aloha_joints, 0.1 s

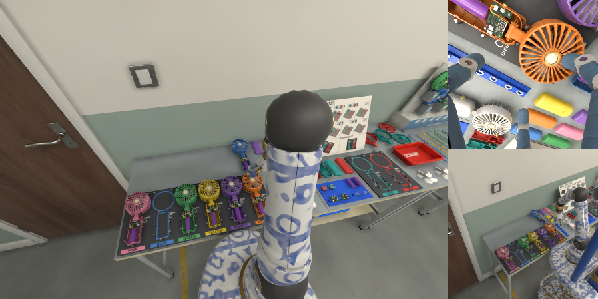R joints 1 20 -21 123 11 38 -30, 428 -128 86, 0 -1 -100, 100 0 0, 104, tips 0 -60 147, 52 30 147, -52 30 147. Torso joints 503. Base. Camera 41 135 730, 67 -14 -73, -20 -98 0
[0.022, 0.342, -0.367, 2.140, 0.193, 0.669, -0.522, 0.73, 0.000, -0.060, 0.147, 0.052, 0.030, 0.147, -0.052, 0.030, 0.147, 0.503, 0.000, 0.000, 0.000]

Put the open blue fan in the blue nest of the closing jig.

[0.019, 0.356, -0.363, 2.122, 0.197, 0.674, -0.515, 0.74, 0.000, -0.060, 0.147, 0.053, 0.030, 0.147, -0.052, 0.030, 0.147, 0.503, 0.000, 0.000, 0.000]
